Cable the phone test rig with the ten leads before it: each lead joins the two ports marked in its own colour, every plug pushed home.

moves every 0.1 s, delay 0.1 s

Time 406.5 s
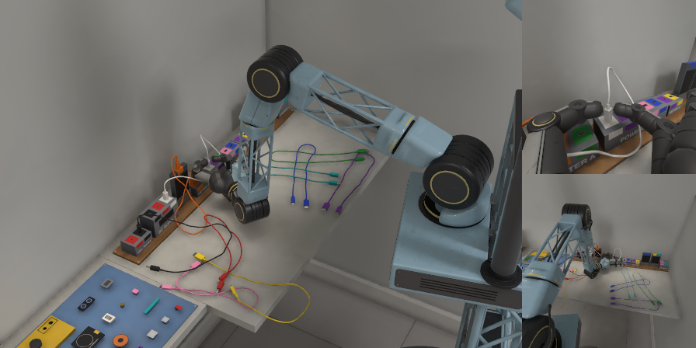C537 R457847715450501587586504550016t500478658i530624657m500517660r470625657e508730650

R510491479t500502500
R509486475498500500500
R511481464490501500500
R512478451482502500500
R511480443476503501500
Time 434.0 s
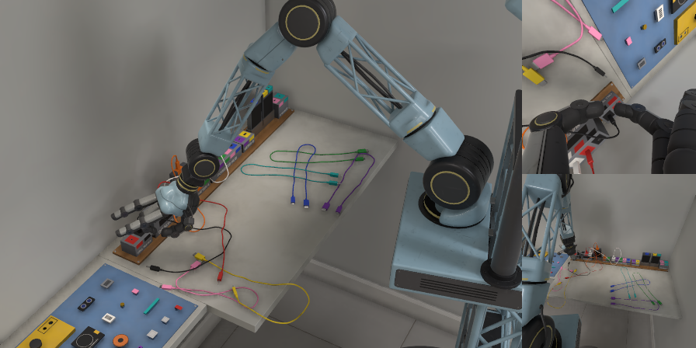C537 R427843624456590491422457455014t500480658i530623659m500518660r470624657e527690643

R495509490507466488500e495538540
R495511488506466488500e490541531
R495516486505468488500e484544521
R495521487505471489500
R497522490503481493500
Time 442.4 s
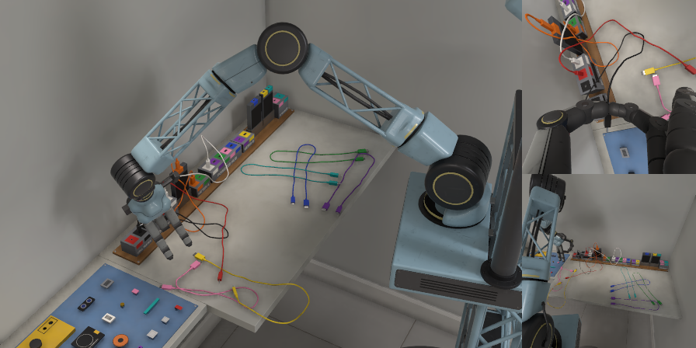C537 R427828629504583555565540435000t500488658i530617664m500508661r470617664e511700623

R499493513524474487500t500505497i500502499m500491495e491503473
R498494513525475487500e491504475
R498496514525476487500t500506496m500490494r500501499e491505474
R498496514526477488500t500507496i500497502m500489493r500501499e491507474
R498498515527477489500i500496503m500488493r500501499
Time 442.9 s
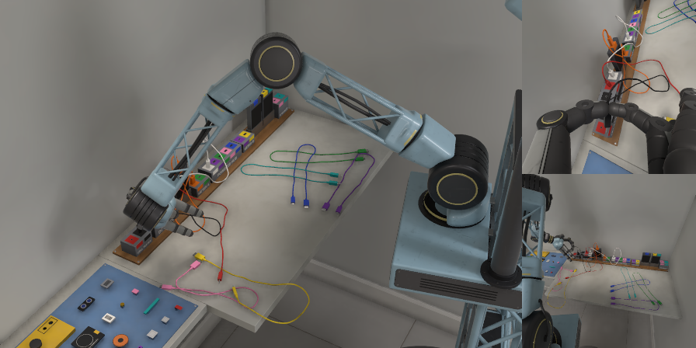C537 R425824637488554583592537489000t500488658i530619662m500508661r470617664e507702611

R498500516528478489500t500508495i500495504r500501499
R497502518529479490500i500496503m500487492
R495505519530480491500e484527480
R491511523529482493500t500509495i500498501m500485491r500502498e481537485
R489516525527485495500t500509494i500498501m500485490e480544488
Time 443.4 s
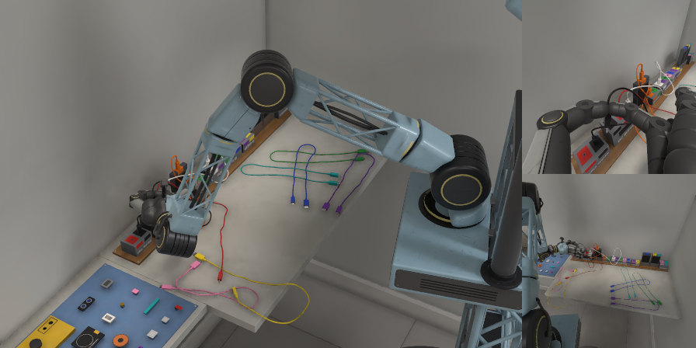C537 R422823647461514591592513538000t500488658i530613666m500507661r470614666e500712600

R488518519518490497500
R490515512t500510493i500498501m500483489r500504497
R494508506
R499504502t500511493i500498501m500482488r500504497
hold
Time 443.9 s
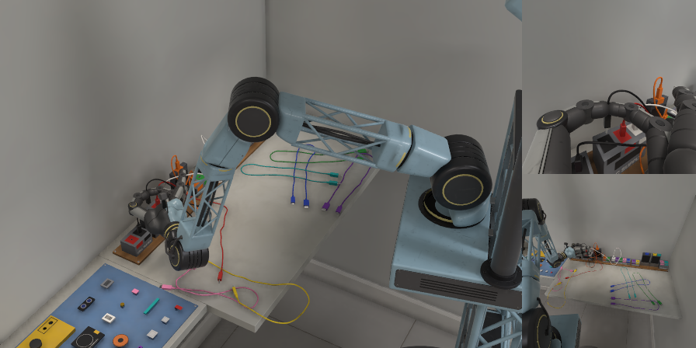C537 R417830654451497587587500549000t500488658i530610668m500507661r470614666e496724598

Rt500512492i500498501m500481487r500501499
hold
Rt500513492i500498501m500479486
hold
Rt500514491i500498502m500478485r500502498
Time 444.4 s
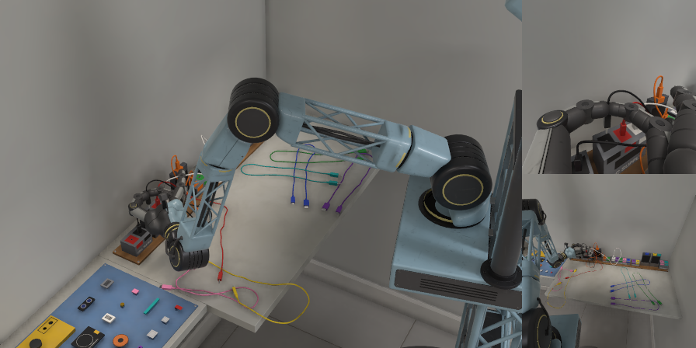C537 R417830654450497587587500550000t500488658i530607669m500507661r470611668e496724598

Rm500477484
Rt500515490i500498502m500476483r500503498
R500501500
R500504499502500500500t500514491i500498501m500478485r500504497
R501509498503499501500t500512493i500500499m500481488r500503498
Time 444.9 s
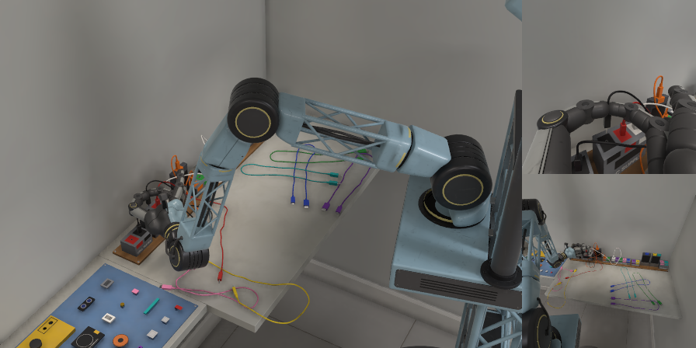C537 R417830654450497587587500550000t500489659i530605671m500507661r470612668e495725598

R501512497504499501500t500509494i500502498m500485490r500502498
R502511497504499501500t500507496i500505497m500488493r500502498
R501508499t500505497i500506496m500491495r500502498
R500506502t500504497i500507496m500493496r500500499
R499504503i500507496r500501499
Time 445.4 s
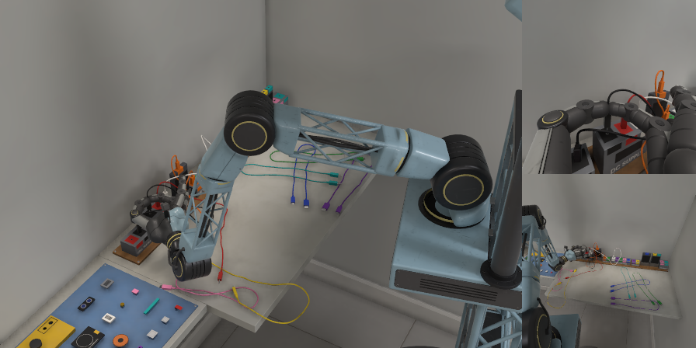C537 R418835653449491586586499551000t500488659i530609668m500507661r470614665e493732596

R499503503e499504505
R499501503t500506497m500492495
R499502503t500506496i500501499m500491494
R499502501
R500502500t500507496m500489494r500499501
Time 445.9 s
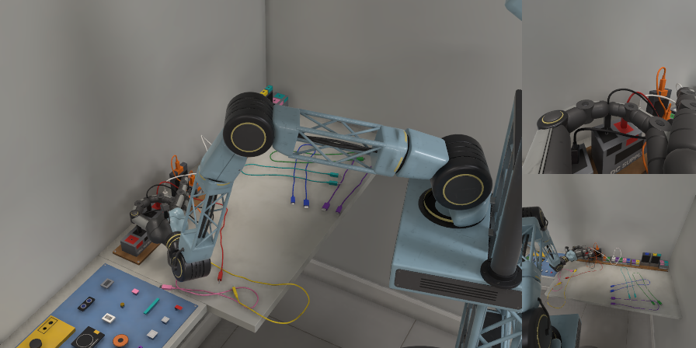C537 R417836654449491586586499551000t500488659i530615665m500507661r470615664e493733597

R500502500i500498501
R500503500t500505497i500499501m500493496
R500503499i500501500r500501499
R501503499
Ri500501499r500502498
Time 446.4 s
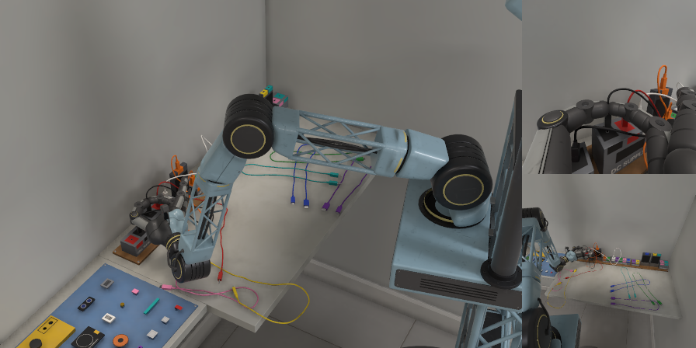C537 R417837654449491586586499551000t500488659i530616664m500507661r470615665e493734597

Ri500503497m500492495
Ri500502498m500491495r500501500
Rt500506496i500499501m500490494r500499501
hold
Rt500507495i500497502m500489493
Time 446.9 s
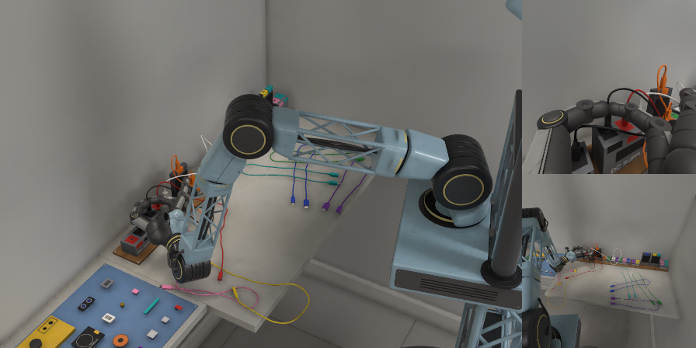C537 R417837654449491586586499551000t500488659i530617663m500507661r470616664e493734597

Rt500508495i500499500r500499501
Ri500499500m500488492r500499501
Ri500498501m500487492r500498501
R502503499t500509494m500486491r500498501
R503503498
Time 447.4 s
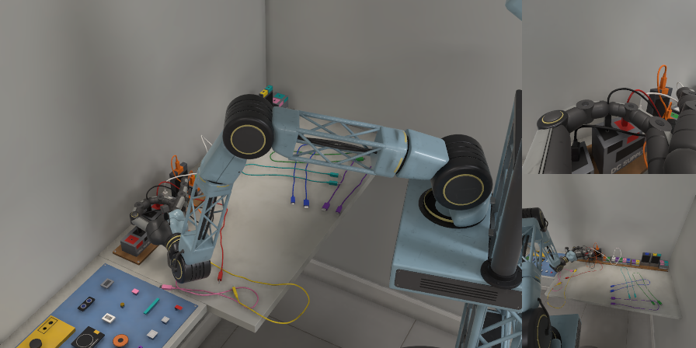C537 R417837654449491586586499551000t500488659i530614665m500507661r470613666e493734597

R502505498t500510494i500498502m500485490r500499501
R501507499
R501508499i500498502r500498502
R501507499t500509494m500486491r500498501
R501508499
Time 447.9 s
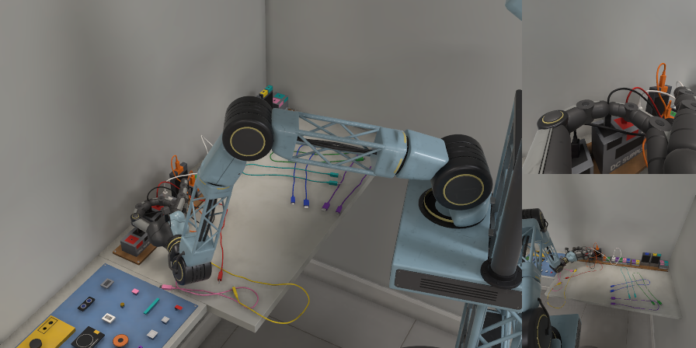C537 R418838654449491586586499551000t500488659i530612667m500507661r470612667e492735596

R500510500t500508495m500488492
R500511500t500505497i500501499m500492495r500502498
R501512499i500503497m500493496r500504497
Ri500504497m500491495r500505497
hold
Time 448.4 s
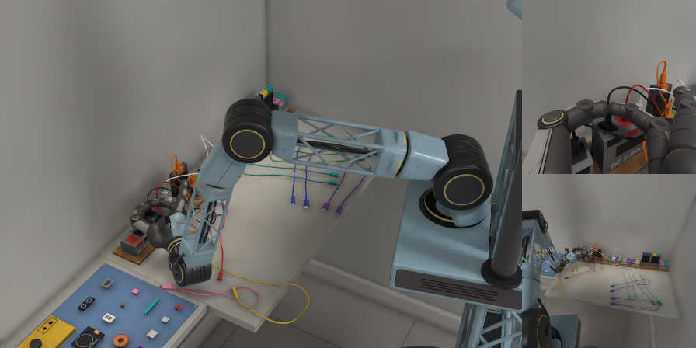C537 R418840654449491586586499551000t500488659i530612666m500508662r470613666e492737596

Rt500506496m500490494
Rt500507495m500489493r500499501
hold
Rt500508495i500499501m500487492
hold
Rt500509494i500498501m500486491r500498501
hold
Ri500498501m500484490r500498501
Rt500510493
R500508499i500498501m500483489r500499501
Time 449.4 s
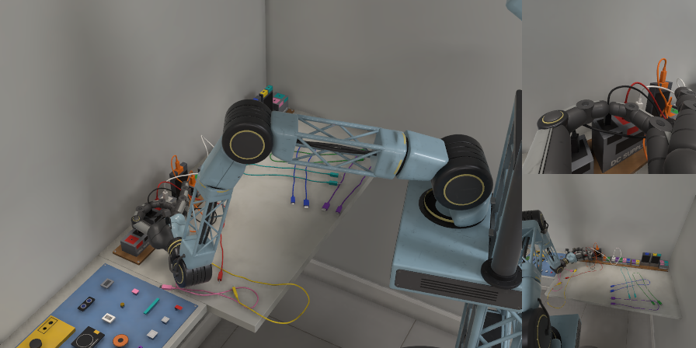C537 R418840654449491586586499551000t500488659i530613666m500508662r470612667e492737596

R500510499
R501511499t500511492i500498502m500482488r500498501
R501510499
R501507499t500512492i500498501m500480487r500498501e500502504
R501504499
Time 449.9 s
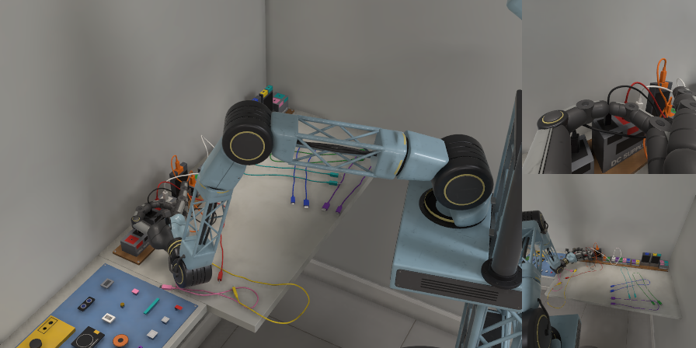C537 R418840654449491586586499551000t500488659i530610668m500508662r470610668e492737597

R501502499t500513491i500498501m500479486r500498502
R500501499t500514491i500499501m500478485
R500500499
R500499500t500515490i500498501m500477484r500498501
Rt500515489i500498501m500476483
hold
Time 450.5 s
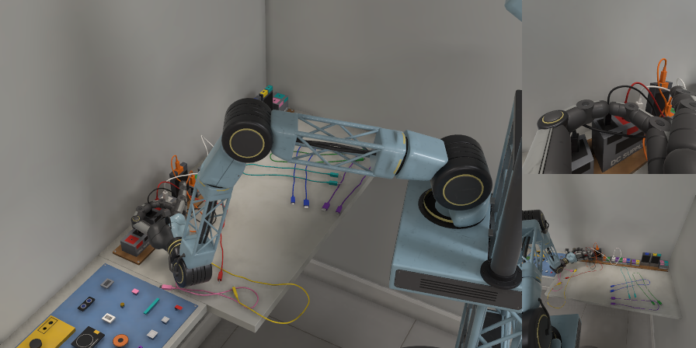C537 R418840654449491586586499551000t500488659i530605671m500508662r470606671e492736597

Rt500516489i500498501m500475482r500498501
hold
Rt500517488i500498501m500474480r500497502
hold
Rt500518487i500498501m500472479r500497501
hold
Ri500498501
Rt500512490i500504498m500480484r500506497
R500500499t500501496i500514491m500496494r500516490
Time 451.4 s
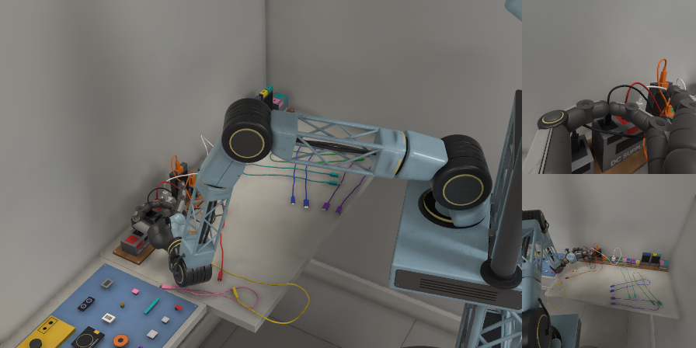C537 R418840654449491586586499551000t500488659i530604672m500508662r470603672e492736597

R502500496t500493499i500519487m500508498r500517489
R504500491t500492500i500517488m500510499r500515489
R508500485t500492500m500510500r500509492
R511498482t500497500m500502501
R514495480498501499500t500496499m500501500
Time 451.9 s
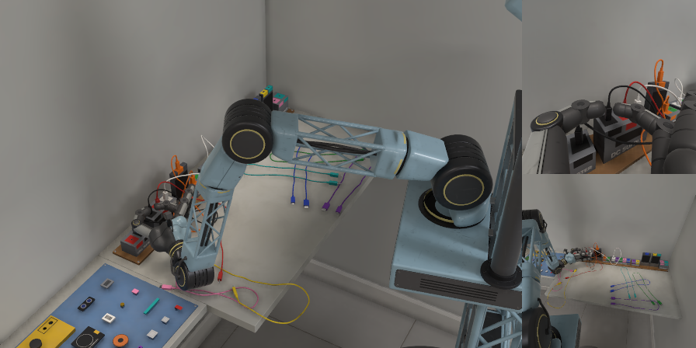C537 R421840649449491586586499551014t500481658i530623658m500518660r470623658e492735594

R516492479493501499500t500499499i500502498e506477498
R522493478484502497500r500501500e512460509
R527494477476502496500t500501500e519445518
R530495475470503495500t500501501e526438525
R531498476466505494500e531438533
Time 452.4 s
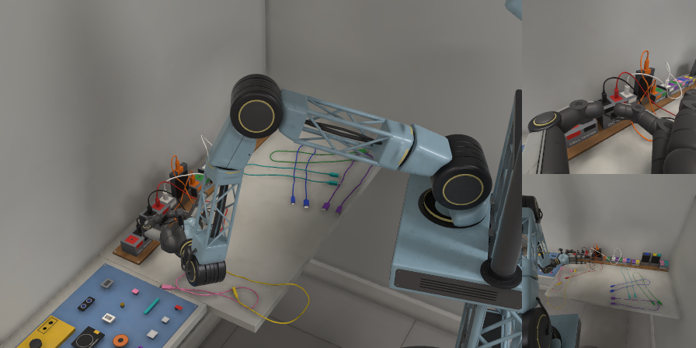C537 R433838636452521585588510547014t500480657i530623659m500517660r470625656e500713599

R530500478464507493500e535443538
R529501480464508492500e536449541
R528503480464509491500e536458543
R527505481465510490500e535466545
R527507483466511490500e532477547
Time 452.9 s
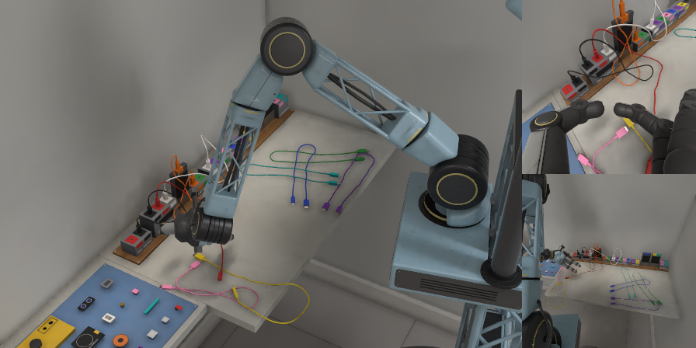C537 R449840625470573561595519523014t500480658i530623659m500517660r470625657e517689619

R525508484467512489500e528487549
R524509484469512489500e524497552
R523512485470512488500
R524515486471512488500
R524523485472512487500
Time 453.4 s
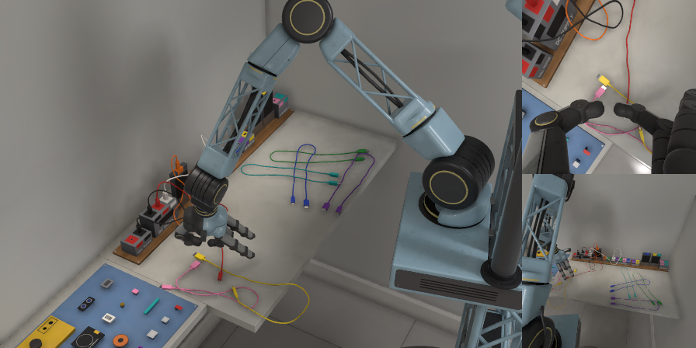C537 R462846615497598519600505494014t500480658i530623659m500517660r470625657e528689644

R523528485475510488500
R515527490484506492500
R508520496493503497500
R502511498
hold
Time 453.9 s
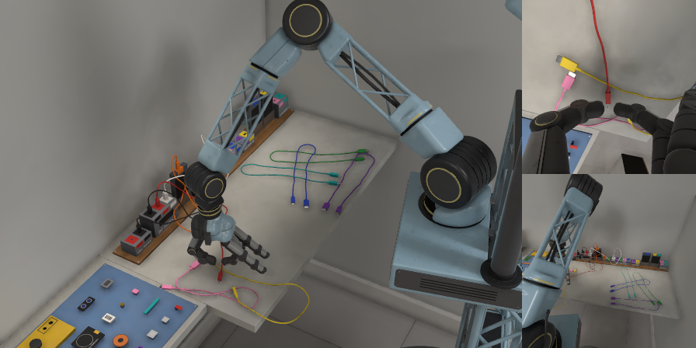C537 R469857610509600496598491484014t500480658i530623659m500517660r470625657e528702659

R500501501499500500500
hold
hold
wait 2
R501505499500498500500t500498500m500502500
R501510499500497500500
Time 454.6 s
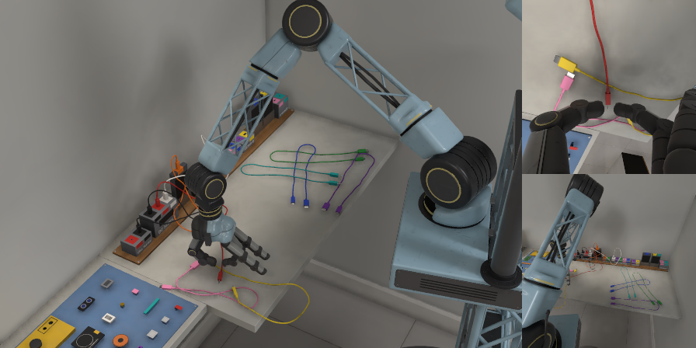C537 R469857610509599495598491484014t500480658i530623659m500518660r470625657e528703660

R501514499500497500500m500501500
R500514499500497500500e494512502
R500513498e494511502
R500512499500499500500
R500509500
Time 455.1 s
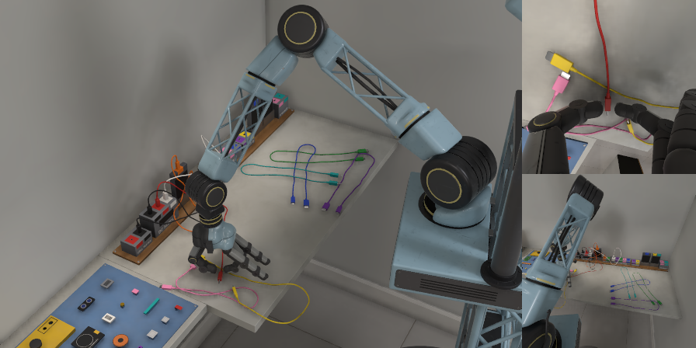C537 R470864609509599495599490489017t500479658i530623659m500519660r470625657e525709660

R501507500
R501506500
R500505500
R500504500
R500503500
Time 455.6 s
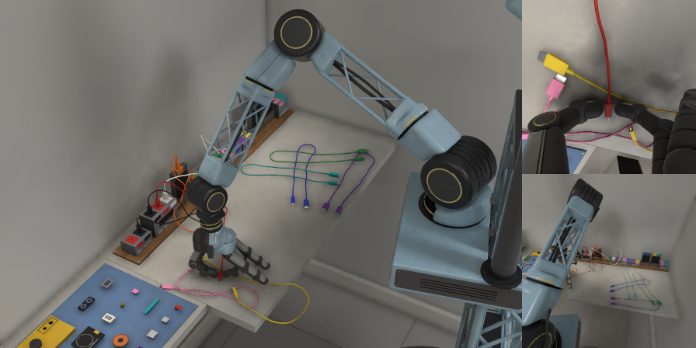C537 R470867609509599495599490489017t500479657i530623659m500519660r470625657e523710660

R501503500
hold
hold
Rt500498502
Rt500498503
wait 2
R501501500t500498503
R501500501
R501500506
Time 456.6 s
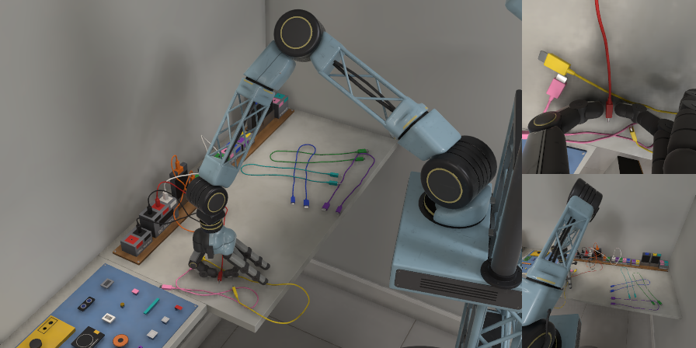C537 R470867609509600495599491489017t500479658i530623659m500519660r470625657e524710660

R502501512t500500501i500502498m500499500
R502501516t500502499i500501499m500496498r500499501
R502501517t500506497i500498502m500490496r500496503
R502501517t500510495i500494505m500485492r500492507
R502500515t500499501i500503497m500503502r500502498
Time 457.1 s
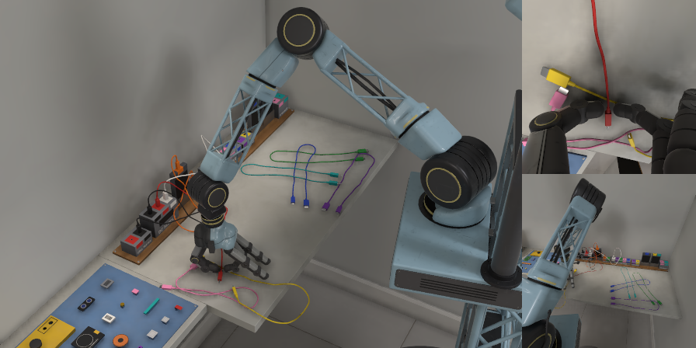C537 R470867616509599495599491489007t500482657i530621660m500513657r470622660e527710664

R501498509
R500496502r500504496
R500492496r500504497
R500489492
R499484487r500502498
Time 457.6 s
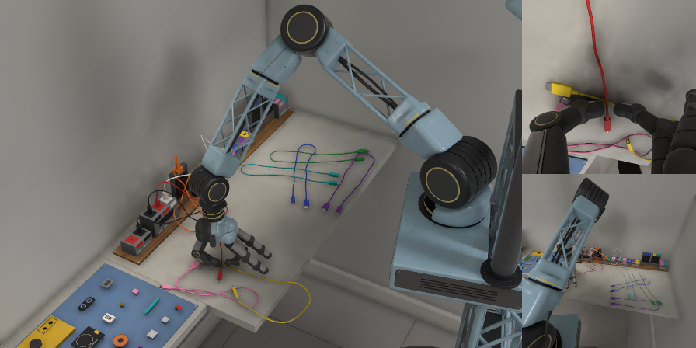C537 R471865618509599495599490489014t500481658i530624657m500517660r470623658e528708665

R498481483r500501499
R498482484
R499487487
R499493493
hold
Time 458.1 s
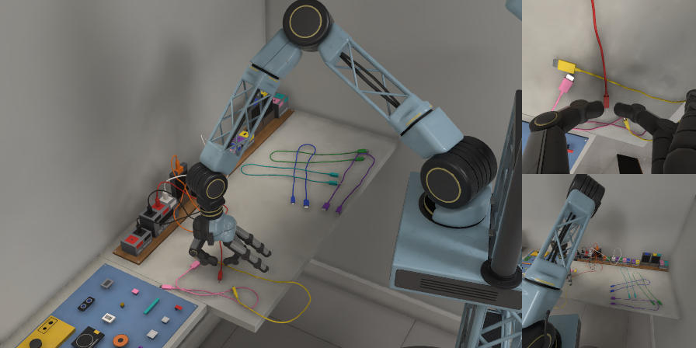C537 R470857611509599495599491489015t500480658i530625657m500518660r470625657e529703661

hold
hold
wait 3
R500504503500499500500
R500508505500498500500
R501510507500498500500
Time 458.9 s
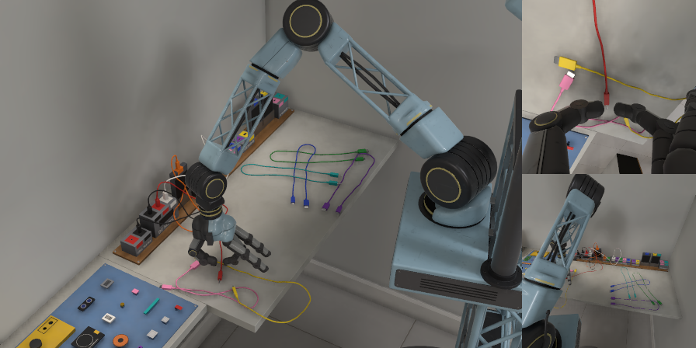C537 R470858611509599495599490490015t500480658i530625657m500518660r470625657e528704661

R501510507500498500500e499509506
R500510506e498510506
R500511505500499500500
R500510503
R501509501500499500500
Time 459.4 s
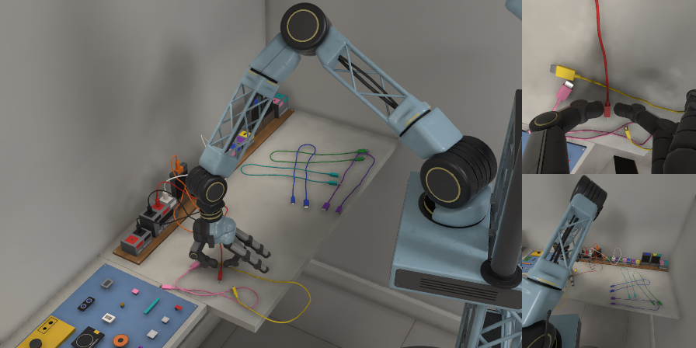C537 R470864614510599496599490493015t500480658i530625657m500518660r470625657e527709664

R500507500
R500507500
R500505500
R500505500
R500504500
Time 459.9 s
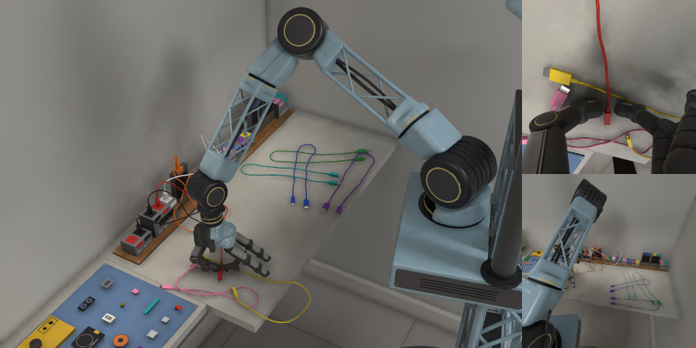C537 R470867614510599496599490494014t500480658i530625657m500518660r470625657e526711664

R500504500
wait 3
Rt500498502
Rt500498503
hold
hold
R501500500t500497503
R501499500t500499502m500498500
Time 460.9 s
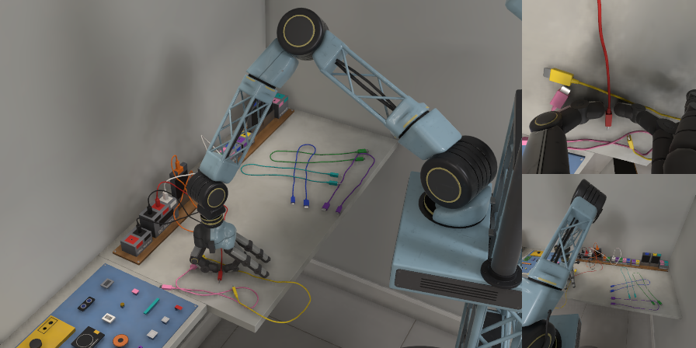C537 R470867614509599496599491494014t500481657i530625657m500518660r470625657e526711663

R501499500t500504501m500495500
hold
Rt500505500m500495500
Rt500504500m500495500
Rt500504500m500495500
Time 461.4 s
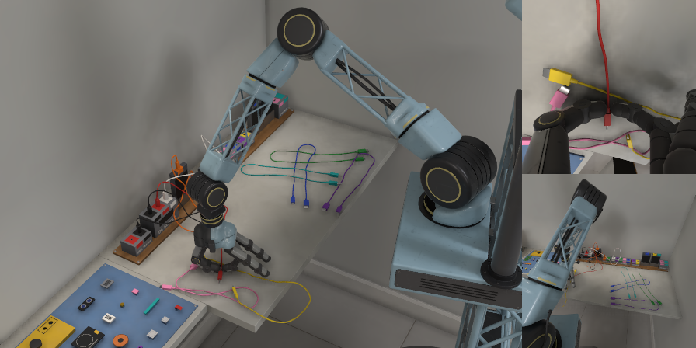C537 R470867614510599496599490494003t500485658i530625657m500511660r470625657e526711664

Rt500504500m500495500
Rt500504500
Rt500503498i500499501m500494497r500499501
Rt500503497i500497503r500496503
Ri500495504m500493496r500495504
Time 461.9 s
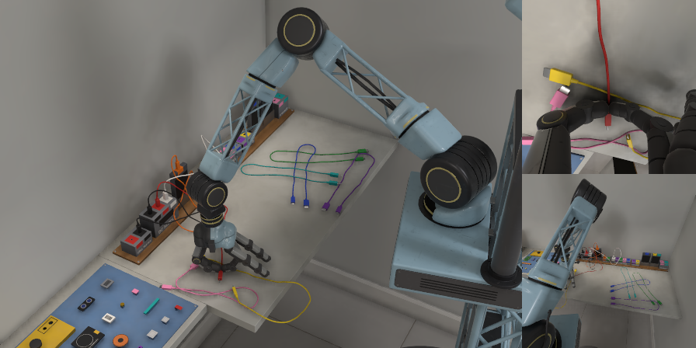C537 R470867614510599496599490494000t500488658i530624658m500509661r470623658e526711664

Rr500496504
Rr500497502
R500501500i500498501
R500500500
R500497500
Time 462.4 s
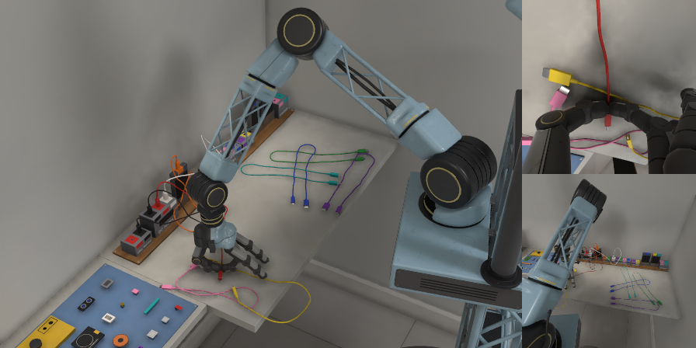C537 R470867614510599496599490494000t500487658i530618662m500508660r470618662e526711663

R500495500
R500492500
R500490500
R501487500
R501484500
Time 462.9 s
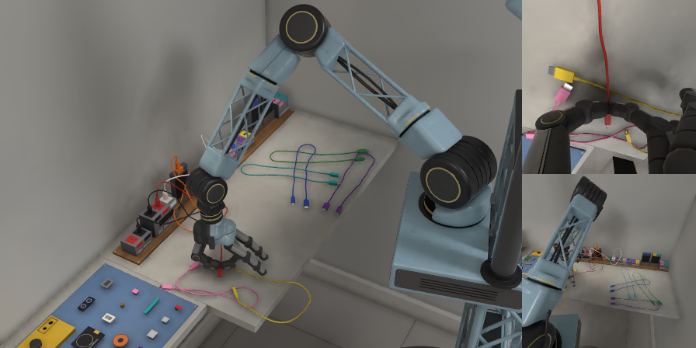C537 R470863614509599496599490494000t500487658i530618662m500508660r470618662e528708663

R500481500
R500479500
R500481500
R500483500
R500490500
